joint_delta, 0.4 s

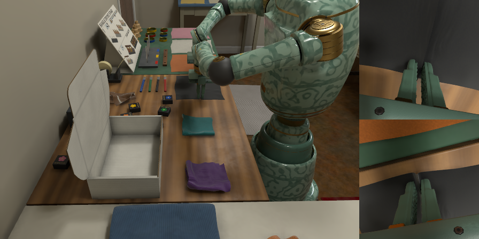R joints 83 58 -97 117 98 -90 -1, 420 -266 13, 0 -1 -100, -100 2 0, 8. L joints 82 4 -96 89 103 -101 28, 421 -51 13, 0 0 -100, -100 2 0, 8. Torso joints 266. Base. Camera 532 1061 648, -1 -82 -57, -100 2 0

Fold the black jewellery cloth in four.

R497500500500496503499499 L497501498501495503500498 B500500500
